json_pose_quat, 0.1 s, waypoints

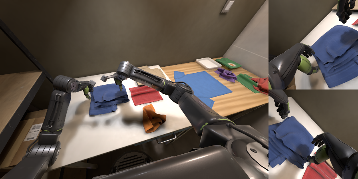R 541 -7 938, 1 0 -100, 96 26 1, 50, tips 15 14 125, 21 79 125, 4 79 125, -13 80 121, -28 82 109. L 528 189 919, 0 0 -100, -100 9 0, 49, tips 15 -15 124, 21 -79 125, 4 -79 125, -13 -80 122, -28 -81 109. Base. Head -12 48. Camera 92 -17 1383, 66 -14 -74, -22 -98 0
{"right": {"position": [0.541, -0.007, 0.938], "rotation": [0.003, 0.607, 0.795, 0.001], "gripper": 0.050, "thumb": [0.015, 0.014, 0.125], "index": [0.021, 0.079, 0.125], "middle": [0.004, 0.079, 0.125], "ring": [-0.013, 0.080, 0.121], "little": [-0.028, 0.082, 0.109]}, "left": {"position": [0.528, 0.189, 0.919], "rotation": [0.001, 0.676, -0.737, 0.000], "gripper": 0.049, "thumb": [0.015, -0.015, 0.124], "index": [0.021, -0.079, 0.125], "middle": [0.004, -0.079, 0.125], "ring": [-0.013, -0.080, 0.122], "little": [-0.028, -0.081, 0.109]}, "base": [0.000, 0.000, 0.000], "head": [-0.217, 0.839]}

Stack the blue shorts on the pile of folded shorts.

{"right": {"position": [0.546, -0.008, 0.935], "rotation": [0.001, 0.607, 0.795, -0.001], "thumb": [0.015, 0.015, 0.125], "middle": [0.004, 0.078, 0.125]}, "left": {"position": [0.532, 0.190, 0.916], "rotation": [0.003, 0.676, -0.737, -0.001], "index": [0.021, -0.078, 0.125], "ring": [-0.013, -0.079, 0.122]}, "base": [0.040, 0.003, -0.002]}
